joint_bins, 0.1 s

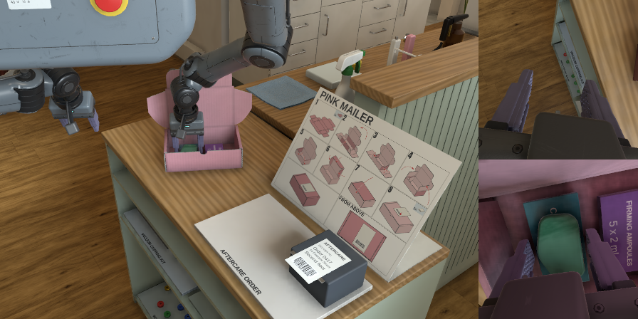R joints 38 18 -70 54 -43 -39 99, 498 -145 34, 17 -1 -99, -2 -100 0, 61. L joints 2 33 -51 113 7 -70 48, 402 123 187, 50 -3 -87, -5 -100 0, 56. Torso joints 709. Base. Camera -698 -139 801, 82 -11 -56, -13 -99 1

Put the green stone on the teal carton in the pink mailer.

128 128 128 128 128 128 128 178 128 128 128 128 128 128 128 153 128 128 128 128
